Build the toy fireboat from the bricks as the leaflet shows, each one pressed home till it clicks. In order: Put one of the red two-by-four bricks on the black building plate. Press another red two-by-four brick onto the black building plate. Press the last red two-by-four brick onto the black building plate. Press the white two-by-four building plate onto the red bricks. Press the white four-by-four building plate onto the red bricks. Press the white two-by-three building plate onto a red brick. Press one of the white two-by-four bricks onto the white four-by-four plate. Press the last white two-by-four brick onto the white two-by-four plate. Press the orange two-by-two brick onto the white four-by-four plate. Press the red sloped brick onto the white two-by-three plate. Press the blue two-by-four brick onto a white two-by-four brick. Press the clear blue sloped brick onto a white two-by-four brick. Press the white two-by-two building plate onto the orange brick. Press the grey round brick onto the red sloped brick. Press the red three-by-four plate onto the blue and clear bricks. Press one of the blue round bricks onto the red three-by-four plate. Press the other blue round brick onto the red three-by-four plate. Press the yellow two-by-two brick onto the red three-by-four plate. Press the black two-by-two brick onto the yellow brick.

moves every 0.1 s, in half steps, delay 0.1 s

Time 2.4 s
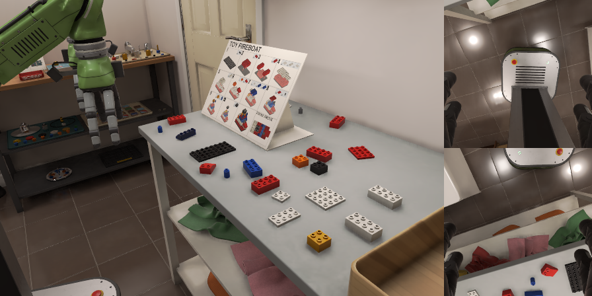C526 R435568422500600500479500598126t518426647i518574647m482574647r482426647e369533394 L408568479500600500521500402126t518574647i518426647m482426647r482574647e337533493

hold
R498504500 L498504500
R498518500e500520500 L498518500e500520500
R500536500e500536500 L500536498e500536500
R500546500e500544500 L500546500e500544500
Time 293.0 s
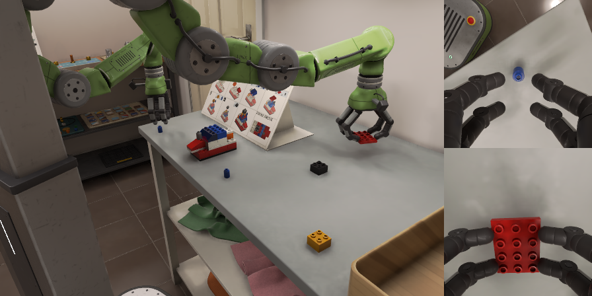C526 R592606467501600500400501491041t518470631i518527630m482527630r482471631e523543432 L442605530500600500505500600027t518522647i518478647m482478647r482522647e394558472

hold
R473486498500496500500
R447474496500494500500
R424468494498492500500
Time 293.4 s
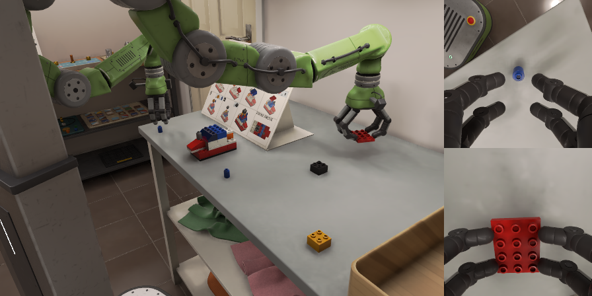C526 R589605467500600500401500489041t518470631i518527630m482527630r482471631e521544432 L442605530500600500505500600027t518522647i518478647m482478647r482522647e394558472

R410464494498490500500
R400468498500488502500
R399474500498488502500
R399480504498488502500
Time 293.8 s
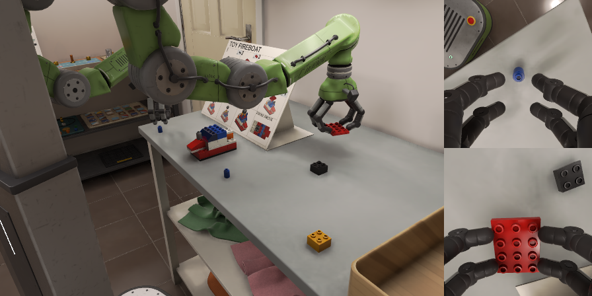C526 R569598466501600501402501482041t518470631i518527630m482527630r482471631e506550427 L442605530500600500505500600027t518522647i518478647m482478647r482522647e394558472

R400484506498488502500
R398488508498488502500e434498478 Le500502502
R398490510498490502500
R399492512498490502500
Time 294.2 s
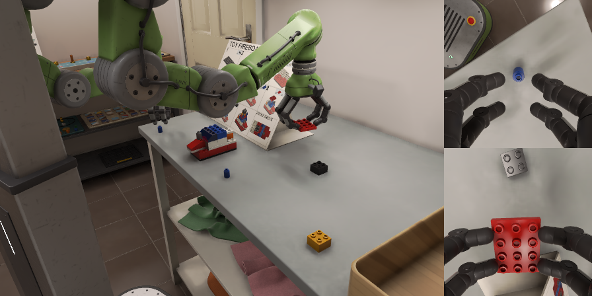C526 R548594468502600500404502474041t518470631i518527630m482527630r482471631e490552422 L442605530500600500505500600027t518522647i518478647m482478647r482522647e394558472

R397494516498488502500
R398494520500488502500 L500498500
R401498524500488502500
R401500528498488502500
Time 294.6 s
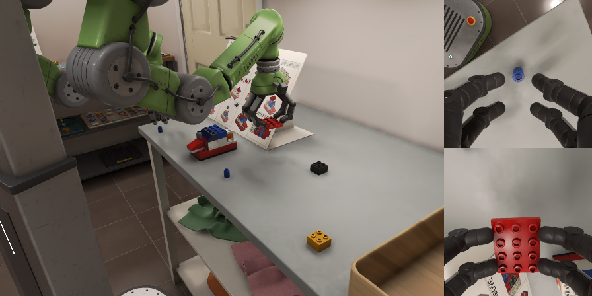C526 R526593472502600500406502465041t518470631i518527630m482527630r482471631e478553417 L442605530500600500505500600027t518522647i518478647m482478647r482522647e394558472

R401500530498490502500
R402500532500490502500
R404500532500488502500
R410502531500490502500
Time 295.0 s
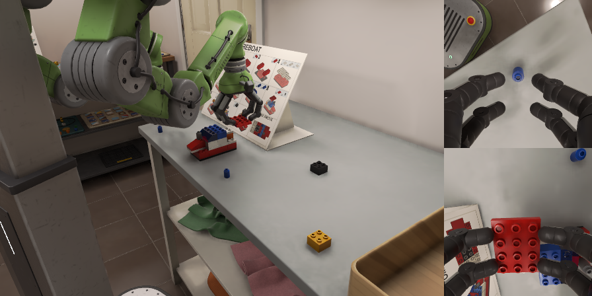C526 R505593479502600500409502458041t518470631i518527630m482527630r482471631e471554414 L442605530500600500505500600027t518522647i518478647m482478647r482522647e394558472

R420504529500490502500
R441510524500492502500
R460516516
R479510507502498502500
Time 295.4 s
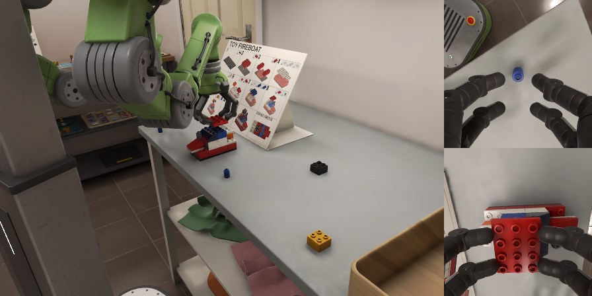C526 R489595485502600499412501452041t518470631i518527630m482527630r482471631e469555415 L442605530500600500505500600027t518522647i518478647m482478647r482522647e394558472

R494502501
hold
R500500498500500502500
hold
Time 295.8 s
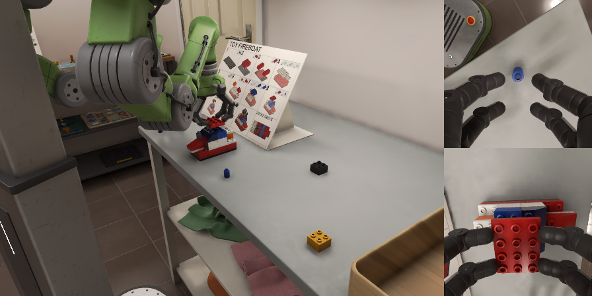C526 R488596486501600500412501452041t518470631i518527630m482527630r482471631e469557415 L442605530500600500505500600027t518522647i518478647m482478647r482522647e394558472

R502508498
R502514498
R502514498
R500510498
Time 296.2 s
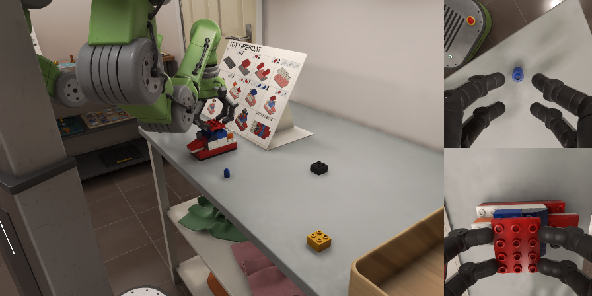C526 R488598486501600500412501452041t518470631i518527630m482527630r482471631e469558415 L442605530500600500505500600027t518522647i518478647m482478647r482522647e394558472

R500506498
R500504498
hold
R500502498
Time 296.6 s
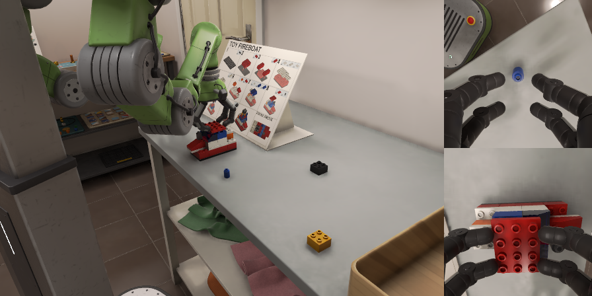C526 R488599486501600500412501452041t518470631i518527630m482527630r482471631e469559415 L442605530500600500505500600027t518522647i518478647m482478647r482522647e394558472

R500504498
R500504498
R500508498
R500510498
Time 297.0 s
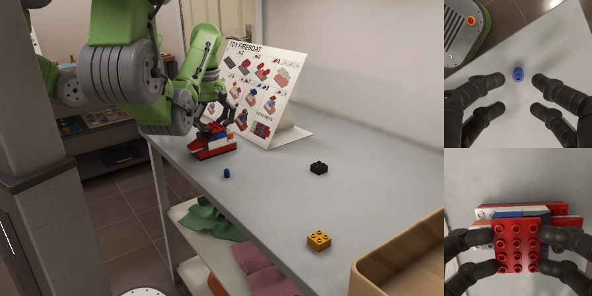C526 R489600486501600500412501452041t518470631i518527630m482527630r482471631e469559415 L442605530500600500505500600027t518522647i518478647m482478647r482522647e394558472

hold
Rt500505498m500493498
R500510498
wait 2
R498502498
R498496498
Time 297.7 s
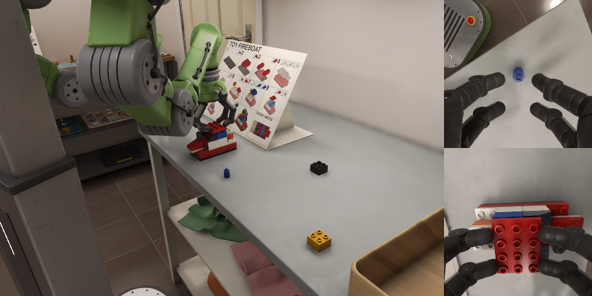C526 R489600486501600501412501452041t518470630i518527630m482528630r482472630e469559415 L442605530500600500505500600027t518522647i518478647m482478647r482522647e394558472

R500494498500498498500
hold
R500498498
hold
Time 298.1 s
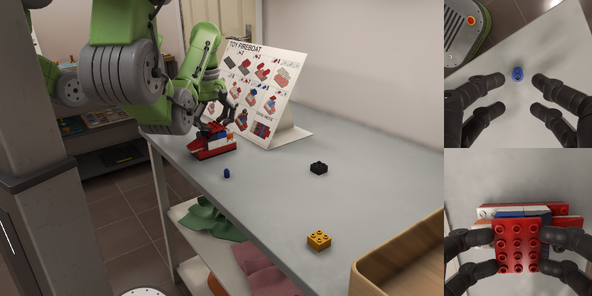C526 R489599486502600500413502451041t518471630i518527631m482528631r482472630e469559415 L442605530500600500505500600027t518522647i518478647m482478647r482522647e394558472

R500502498
R500504498
R500504498
R500504498
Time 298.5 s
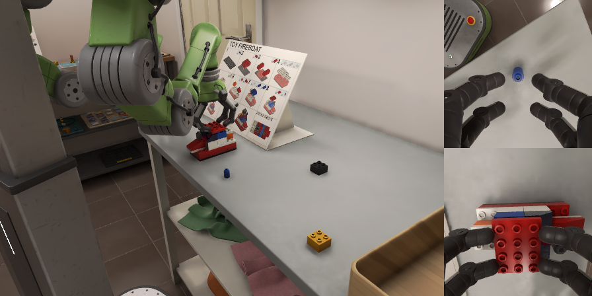C526 R489600486502600500413502451041t518471630i518528631m482528631r482472630e469559415 L442605530500600500505500600027t518522647i518478647m482478647r482522647e394558472

R500506498
R500510498
hold
hold
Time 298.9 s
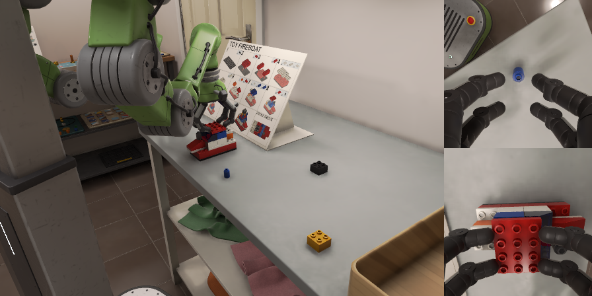C526 R489600486502600501413502451041t518471630i518527630m482528630r482472630e469559415 L442605530500600500505500600027t518522647i518478647m482478647r482522647e394558472

R500514498
R499520496
R497524494
R499528494t500503501i500492498m500491498
R499532492
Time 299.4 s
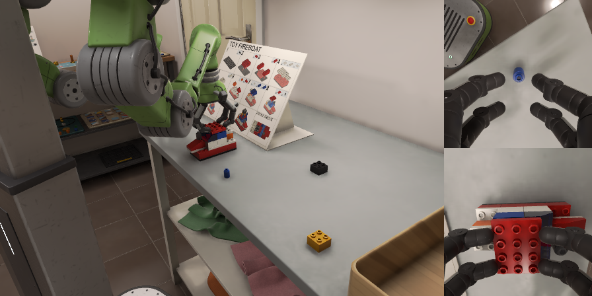C526 R489600486502600501413502451041t518470630i518527629m482528629r482471630e469560414 L441605530500600500505500600027t518522647i518478647m482478647r482522647e394558472

R499536492
R499532492495500493500
R499532492492500485500t500503501i500494500m500494500r500508499
R499532494485502492500t500502500i500496501m500496501r500506499
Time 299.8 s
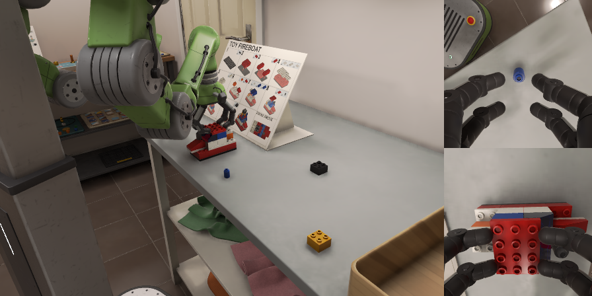C526 R488601486505600502413505451041t518469630i518527628m482527628r482470629e468561414 L441605530501600500505500600027t518522647i518478647m482478647r482522647e394558472

R501530496478502503500
R501528494484500515500
R501528494495500521500
R501528492507500521500
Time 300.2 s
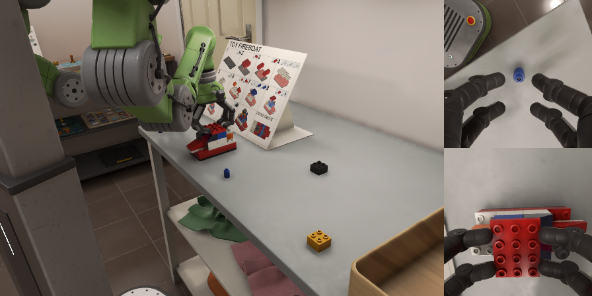C526 R489602486505600493413501451042t518469630i518527629m482528629r482470627e469558418 L441605530501600500505500600027t518522647i518478647m482478647r482522647e394558472

R501524492517500518500
R501520492521500507500
R501518492519500495500t500504500i500493500m500493499r500509499
R499518492510500486500
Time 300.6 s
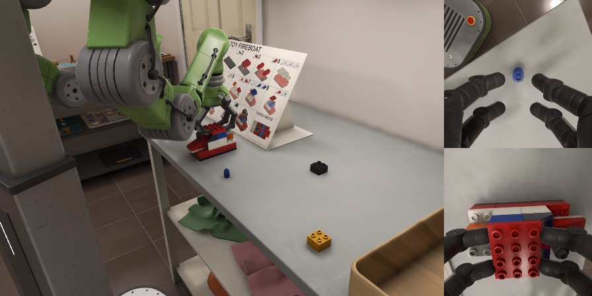C526 R488603486494600505413497451044t518468630i518528627m482528629r482469629e469562413 L441605530500600500505500600027t518522647i518478647m482478647r482522647e394558472

R499520494499500482500
R501520496490500489500t500504499i500496503m500496500r500509498
R503520495484500501500
R503520495488500502500
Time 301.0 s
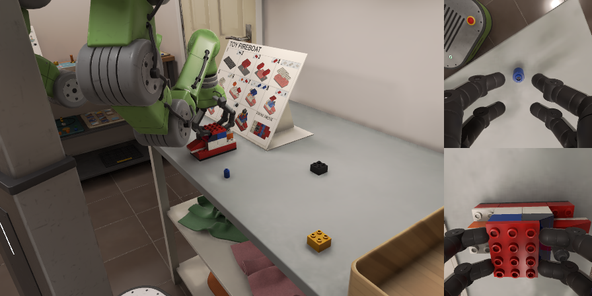C526 R488603486503600506413505451044t518467632i518527626m482527627r482467631e468563411 L441605530500600500505500600027t518522647i518478647m482478647r482522647e394558472

hold
R501518494
hold
Rt500503499i500497501m500496501r500506499 L502502500
R501516494t500501500i500499501m500499501r500502500 L506510499
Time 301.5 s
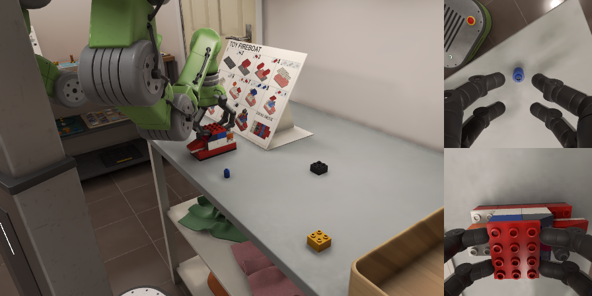C526 R488603486501600501413502451044t518467631i518527627m482528627r482468630e468562414 L441605530500600500505500600027t518522647i518478647m482478647r482522647e394558472

R499512496t500499501i500500501m500500501r500500501 L512520500
R499508496i500501500m500501500r500499502 L510524498
R499506496t500498504i500502502m500502502r500499504 L504524499
R500502498t500499503r500499503 L500520498
